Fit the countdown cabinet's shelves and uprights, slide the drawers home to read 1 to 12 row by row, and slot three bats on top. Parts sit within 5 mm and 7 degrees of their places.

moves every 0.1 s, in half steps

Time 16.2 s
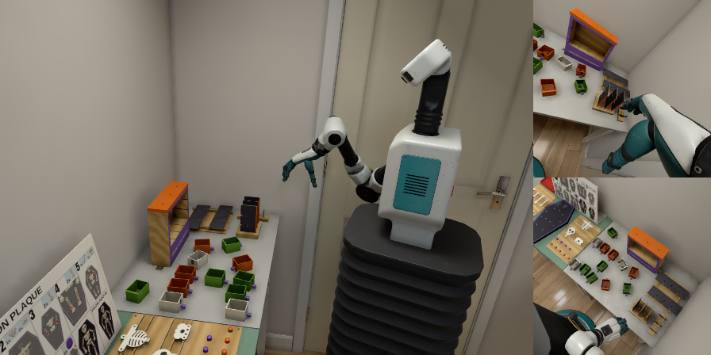C523 R542646580500600500409500541096t515488623i521606624m504606625r487607622l472604602e614654594

R499498497
B500500504
B500501513
R499496497 B499502526
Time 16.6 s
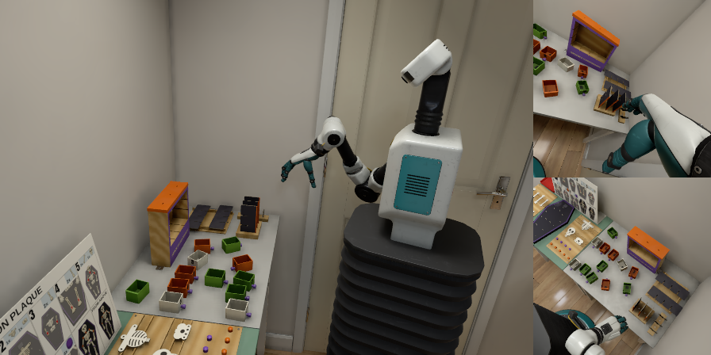C523 R540646579500600500408500539096t515488623i521606624m504606625r487607622l472604602e613654594

B499503539
B498503551
B498504562
B497504570
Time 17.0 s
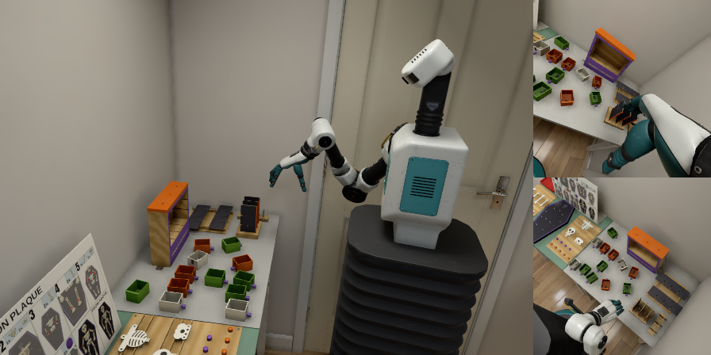C523 R529646565500600500403500525096t515488623i521606624m504606625r487607622l472604602e600654592

B497505576
B497505580
B498505582
B498505579
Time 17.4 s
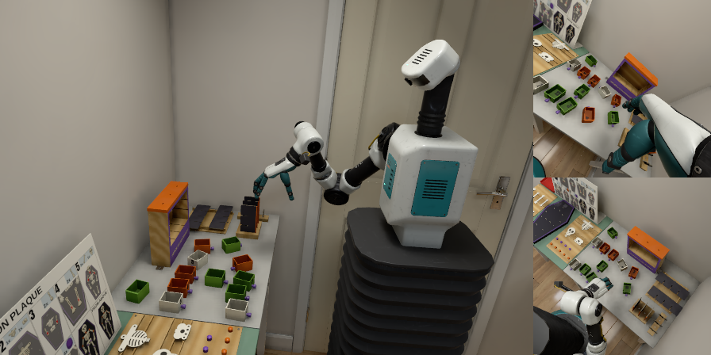C523 R516646542500600500400500502096t515488623i521606624m504606625r487607622l472604602e580654584

B498505576
B497505569
B498504561
B498503551
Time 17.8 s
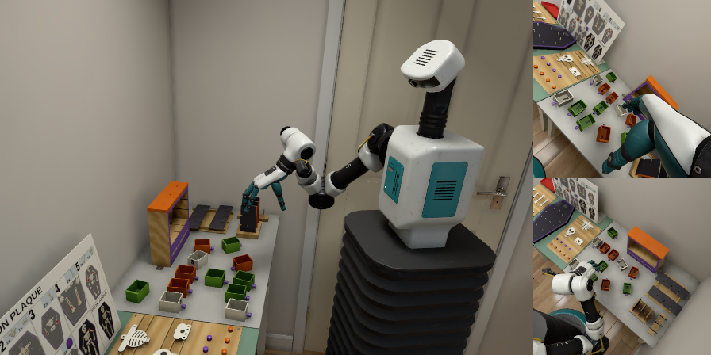C523 R510646521500600500401500483096t515488623i521606624m504606625r487607622l472604602e563654574

B499502539
B499502527
B500501513
hold
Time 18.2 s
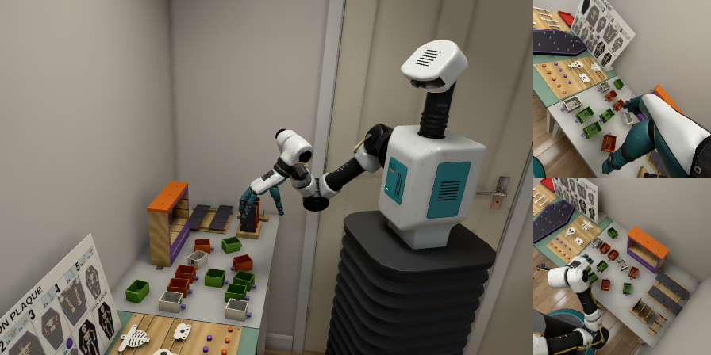C523 R509646514500600500403500477096t515488623i521606624m504606625r487607622l472604602e557654569

hold
hold
hold
Ri501500500r500495501
Rm501500500r500472499l501485506
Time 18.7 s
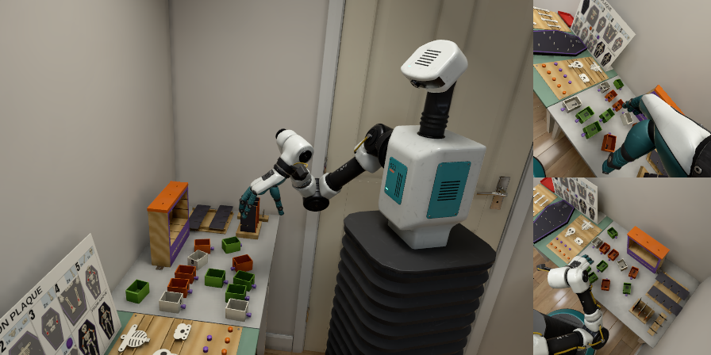C523 R509646514500600500403500477096t515488623i521606624m504606625r487606622l472604602e557654569

Ri502500500m502500500r501440477l505454502
Rr502441452l507436478
Rr504465447l506452454
Rr502491466l504479458
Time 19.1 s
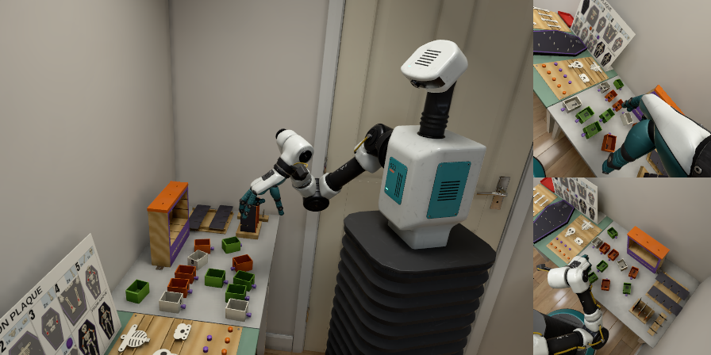C523 R509646514500600500403500477096t515488623i523606624m506606625r490540579l478540584e557654569

Rl501499476
hold
Rr500500499
hold
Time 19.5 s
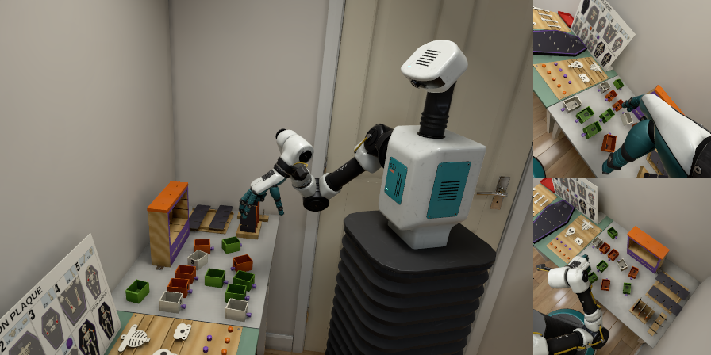C523 R509646514500600500403500477096t515488623i523606624m506606625r490540567l478539560e557654569

R499498497497502501500
R498498496494504501500
R498498496494504501500
R499498494492506502500
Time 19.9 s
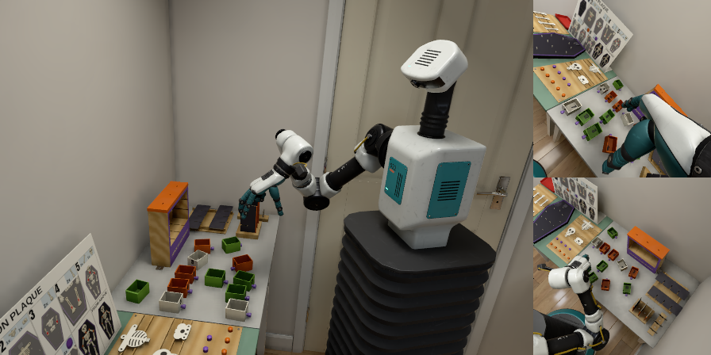C523 R508646514500600497402499479096t515488623i523606624m506606625r490540566l478539560e557653570

R497498493489508502500
R496498492486510500500
R494498491483510501500
R494498491480512501500
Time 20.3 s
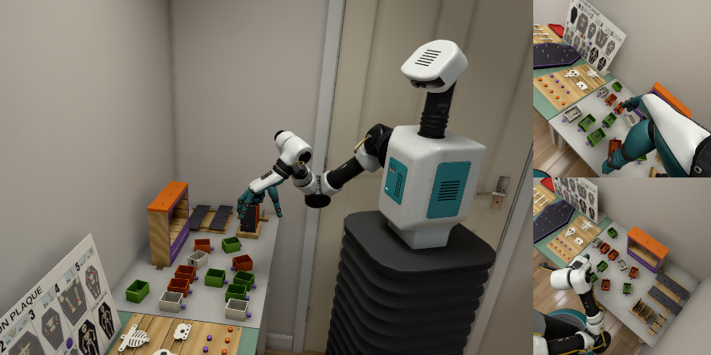C523 R507646512499599486401497486096t515488623i523606624m506606625r490540566l478539560e559653573

R492498490478512500500
R492496490476514501500
R493496488474516500500
R494494487469518499500
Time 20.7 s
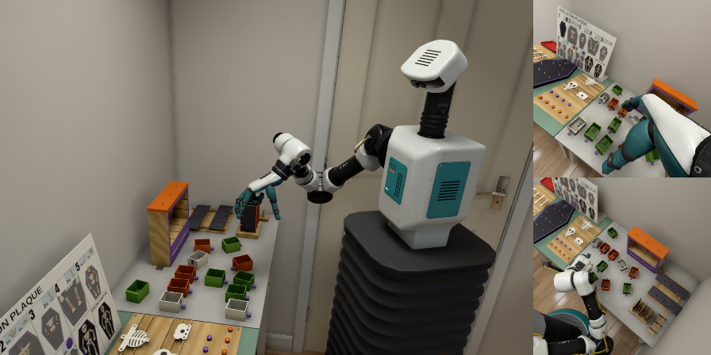C523 R505646510497595470400495496096t515488623i523606624m506606625r490540566l478539560e562651579

R494492487466518497500
R494490487464518496500
R494488487461518493500
R494486487458520491500
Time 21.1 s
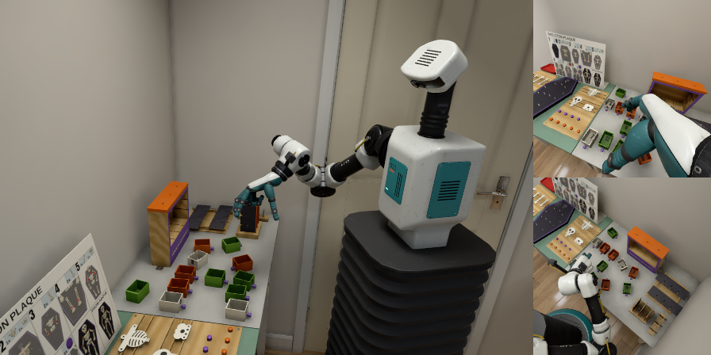C523 R504644507495585448400500510096t515488623i523606624m506606625r490540566l478539560e565648585

R494482487456522490500
R496480488454522489500
R496476488452522485500
R497474491447522482500
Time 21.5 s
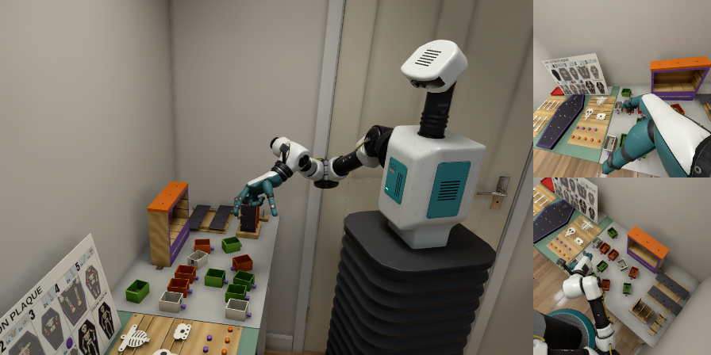C523 R503639504493566425404515522096t515488623i523606624m506606625r490540566l478539560e569643593

R496470492444522480500
R495470497443524477500
R494466498443524474500
R493462500439524472500
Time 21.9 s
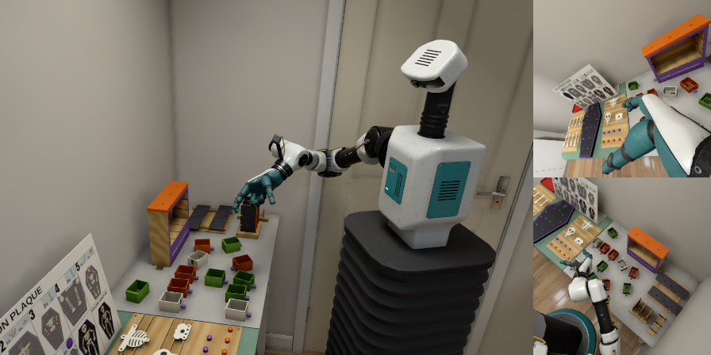C523 R501632503487534407412540527096t515488623i523606624m506606625r490540566l478539560e572635601

R492460502438524471500
R489458505436524467500
R487456508435524464500
R486456514433524463500
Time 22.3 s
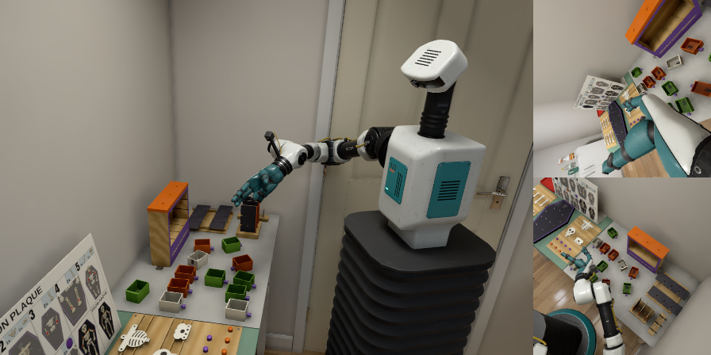C523 R499623505475497403429569516096t515488623i523606624m506606625r490540566l478539560e575625607

R483456518432522462500
R481456521431522459500
R477456523429522458500
R476458525429520458500
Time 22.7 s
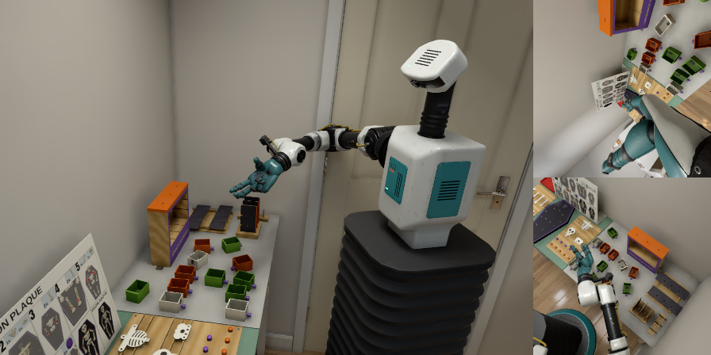C523 R494613511455464418452587488096t515488623i523606624m506606625r490540566l478539560e576612612

R475460527428518460500
R474462528428518460500e499438509
R473462530428518460500e493434507
R472464527429516463500e491434503
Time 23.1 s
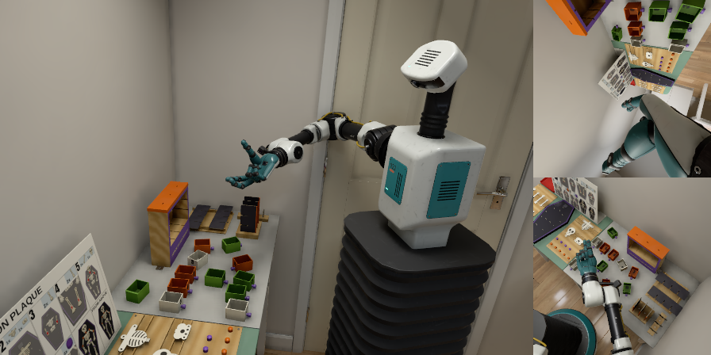C523 R487605519433447448473583450096t515488623i523606624m506606625r490540566l478539560e575600614

R472464527428514464500e486440500
R472468527427512466500e485444497
R472470527428510467500e483444493
R472472527429508470500e481448492
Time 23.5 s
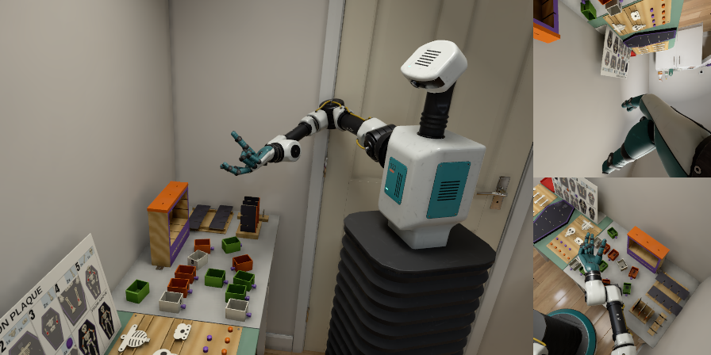C523 R481600527417448480485555418096t515488623i523606624m506606625r490540566l478539560e572588614

R472472527429506473500
R473474526432506476500
R476476522432504479500
R477476521434502480500
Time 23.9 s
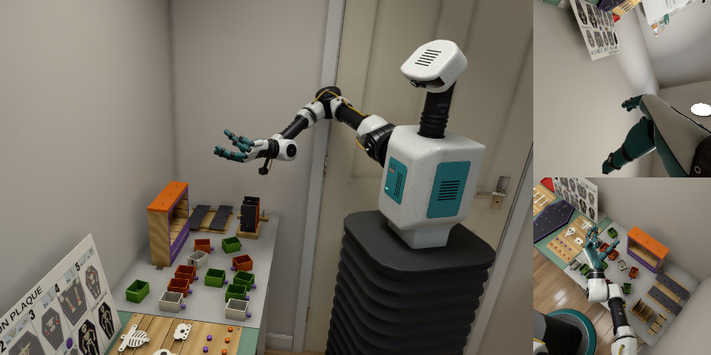C523 R475595533409459505489514402096t515488623i523606624m506606625r490540566l478539560e567577610

R478476519436500484500
R479474517437498487500
R483476515439498491500
R484476513442496493500
